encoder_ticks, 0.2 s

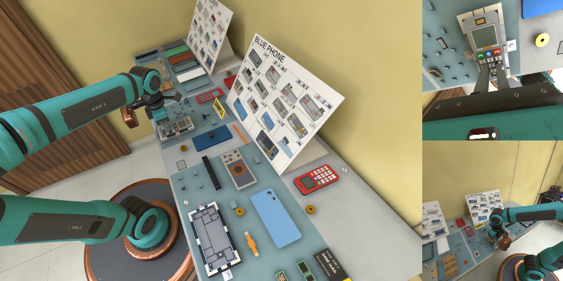R joints -63 -25 134 0 72 -140, 209 286 43, 0 -1 -100, 39 -92 0, 17. Camera 496 -282 646, -13 62 -77, 99 2 -15
1336,1762,3568,2047,2866,452,17

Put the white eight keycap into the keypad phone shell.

1340,1761,3551,2047,2878,453,27
